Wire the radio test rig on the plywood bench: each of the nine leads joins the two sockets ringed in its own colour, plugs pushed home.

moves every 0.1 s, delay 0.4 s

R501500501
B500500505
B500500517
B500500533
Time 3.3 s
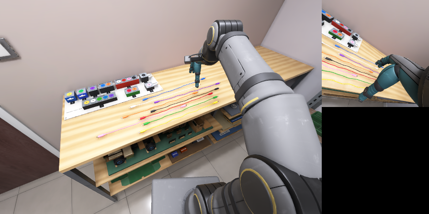C548 R534576360500600500496500600081t513490603i518589604m503590605e540548258

R500500500 B500500549
B500500561
B500500569
B500500571
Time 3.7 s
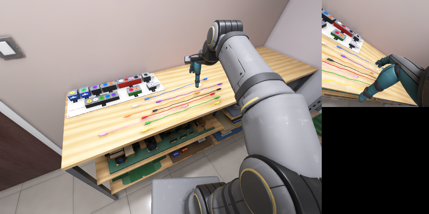C548 R533576360500600500495500600081t513490603i518589604m503590605e540548258

B500500570
B500500563
B500500553
B500500538
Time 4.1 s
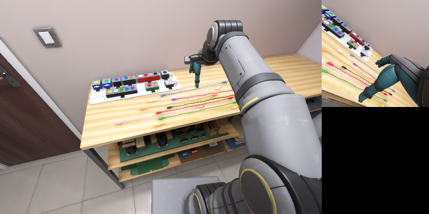C547 R530574359500600500493500600081t513490603i518589604m503590605e540547258

B500500522
hold
hold
hold
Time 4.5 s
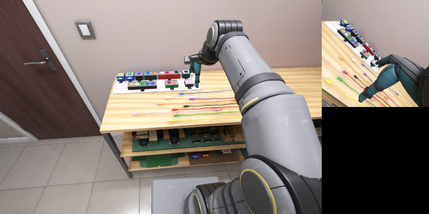C547 R531574364500600500495500600081t513490603i518589604m503590605e538547262

R501498501 B500500501
R501492501e500492500
R500483501e500483500
R500473501e500475500
R500466500e500471501
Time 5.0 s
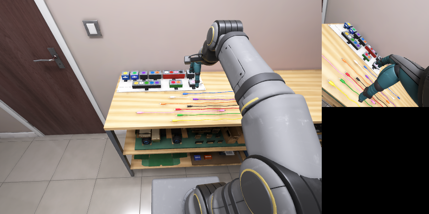C547 R534574360500600500497500600081t513490603i518589604m503590605e539547258

R501466500e500470501
R501467501e500470501
R501470501e500470500
R501473501e500470499
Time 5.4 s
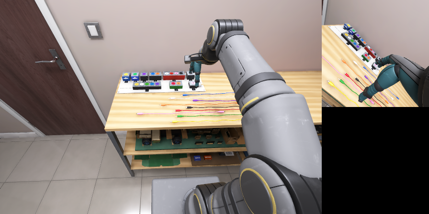C546 R532570361500600500497500600081t513490603i518589604m503590605e537544259

R500480501e500473498
hold
hold
R501498500
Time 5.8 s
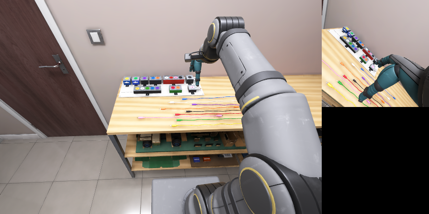C547 R532570360500600500495500600081t513490603i518589604m503590605e539545259

hold
hold
hold
hold
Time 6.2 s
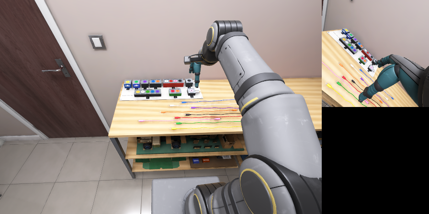C547 R535578363500600500496500600081t513490603i518589604m503590605e541550261

hold
Ri499500500m500489500
Ri497500500m500467492
Ri496500500m501452473
Ri496500500m502460461
Rm502480466
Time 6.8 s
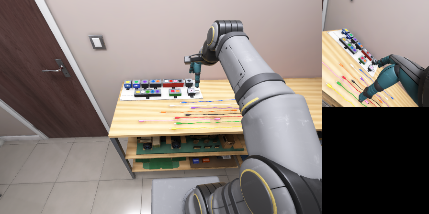C547 R535578363500600500496500600081t513490603i518589604m503589605e541551261

hold
Rm500499493
hold
R498502501500500502500t500504501i500495501
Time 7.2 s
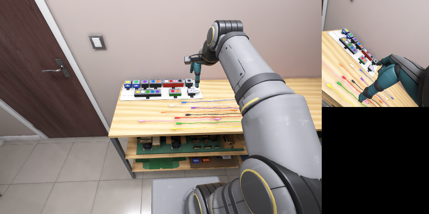C547 R535578363500600500496500600062t513490603i514589604m505539574e541551261

R492508502500500505500t500508500i500490497
R483518504499500511500t500511496i500488491
R470530507499500519500t500513490i500491489
R459542510499500527500t500512487i500491488
R450552513499500532500t500511490i500495494
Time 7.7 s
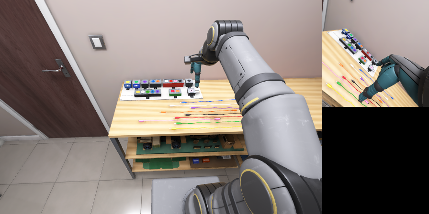C547 R535578363500600500496500600059t513490603i513586605m505537562e541551261

R445559516499500534500t500504495
R443564520498500533500t500503498i500497499
R443567523499500530500t500503499i500498499
R445569524499501524500t500508498i501493498m500500499
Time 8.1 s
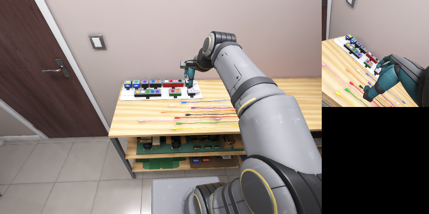C547 R526586365484599499496500600035t513506596i513571595m505537562e541551262

R447571523499501518500t500502500i500498500m501500500
R449574519i500500501m501500500
R451577512500501503500m500500501
R455579503501501495500
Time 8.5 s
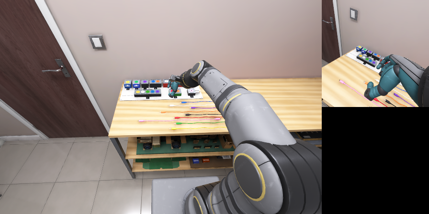C547 R508604370451587497495500600027t513512591i513566591m505537562e540551269

R461577495501501490500t500499500i500501500
R468570490501500489500
R476559490500500490500
R483547493
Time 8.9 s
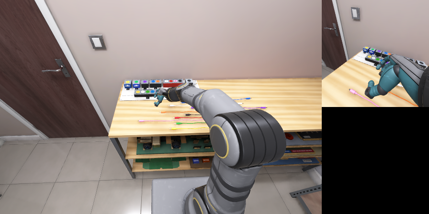C547 R491626376438579497495500600024t513514591i513564592m506537562e535553284

R489534496
R494520499
hold
hold
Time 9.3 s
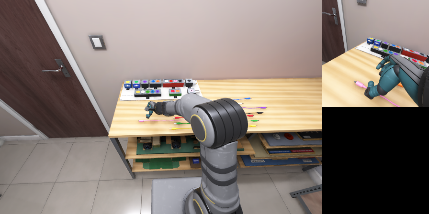C547 R480648374446584498495500600025t513514591i513565592m505537563e529558294

R500500500
hold
hold
hold
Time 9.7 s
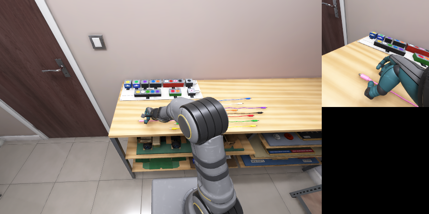C547 R477657373449586498495500600025t513514591i513565592m505537563e524561297

hold
hold
hold
R502499501
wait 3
R496508500500501499500t500501500i500498500
R492516500500502499500t501505500i501495500
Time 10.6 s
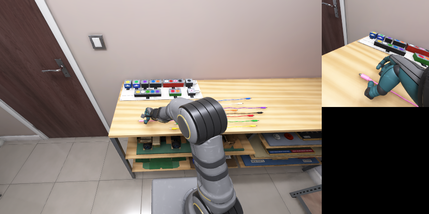C547 R477657373449586498496500600025t513514591i513565592m505537563e524562297

R490520500500503499500i501495500
R491519500500502499500i501495500
R493517500t500502500i500496500
R494515500
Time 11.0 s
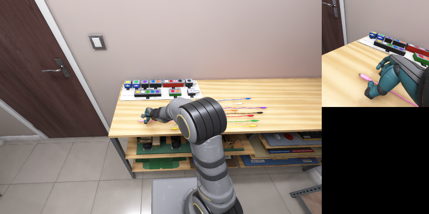C547 R477658373449586498496500600024t513514591i513564592m505537563e524562298

R496510500t500502500
Rt500501499i501497499m500500499
Rt500507498i501492497m500500498
R500502500t501513496i503487494m500500497
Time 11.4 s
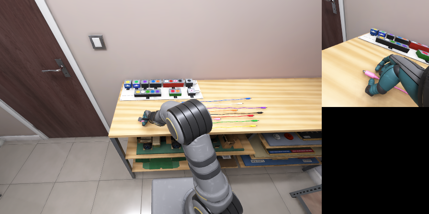C547 R474664373450587499498500600016t514519591i514558592m505537563e516566300

Rt500500501i500503501m500500501
hold
Rt499492503i498510504m500500502
Rt499493502
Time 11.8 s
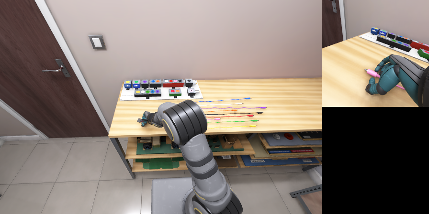C547 R473666373450587499498500600006t515525589i516550589m505537561e515566300

Ri499503501
R501504500i499502501
R501505500t498497502
R501506500
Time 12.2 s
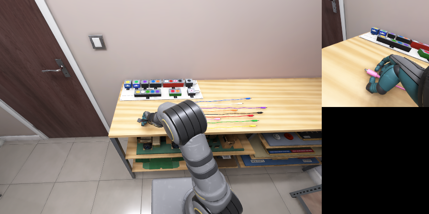C547 R473665374450587499498500600012t515522590i515557591m505537563e515566300

Ri499503501
hold
Rt497498501
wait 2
R500503500i499503502
R499501501
R498501501t496499502i498503502
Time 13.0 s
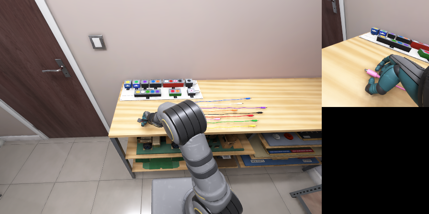C547 R473665374450586499498500600014t515520590i514558591m505537563e515567300

R497501501
R498503501
R499504501i499501501
hold
Rt500500501i499500500
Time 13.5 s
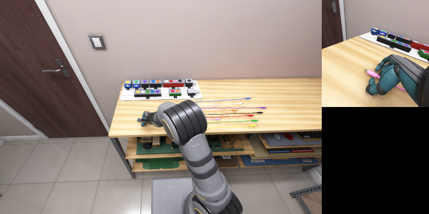C547 R472665374450587499498500600015t513520591i514559592m505537563e515566300

Rt500501500i499500500
hold
Rt500502500i499499500
Rt500502500
hold
Rt500502499
Ri499499500
R500503500t501502500
R500501500
hold
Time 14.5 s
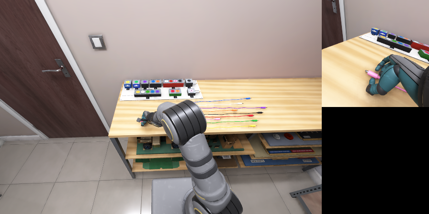C547 R472665374450587499498500600014t513521590i514558591m505537563e515567300

Ri499499501
Rt500499500
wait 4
R500494499
R500486499
R500472499
R501461500i500500499
R501456500
R502457500
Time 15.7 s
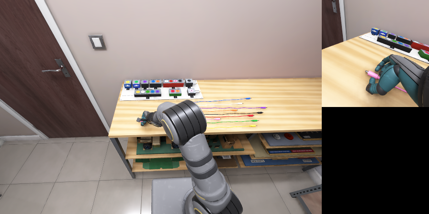C547 R472665374450587499498500600013t514521590i514557592m505537563e515567300

R501461501
R502467501
R501475502
R501484501
